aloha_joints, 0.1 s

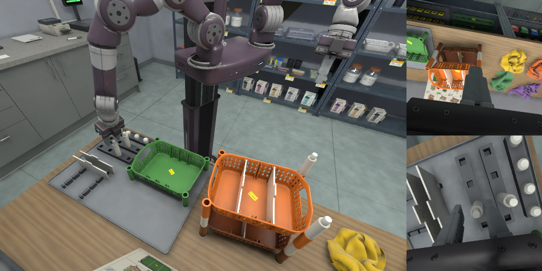R joints 104 47 46 73 -74 16 -45, -94 -568 121, -30 -8 -95, -23 97 -1, 38. L joints -20 4 29 100 29 36 -71, 415 -5 428, 13 -34 -93, 93 36 0, 0. Torso joints 922. Base. Camera 567 -671 680, -52 51 -68, 67 74 5
[-0.341, 0.067, 0.510, 1.752, 0.498, 0.625, -1.245, 0.00, 1.810, 0.825, 0.802, 1.280, -1.296, 0.282, -0.777, 0.40, 0.922, 0.000, 0.000, 0.000]

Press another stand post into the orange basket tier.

[-0.342, 0.068, 0.510, 1.752, 0.497, 0.625, -1.243, 0.00, 1.810, 0.894, 0.840, 1.185, -1.336, 0.279, -0.736, 0.40, 0.922, 0.000, 0.000, 0.000]
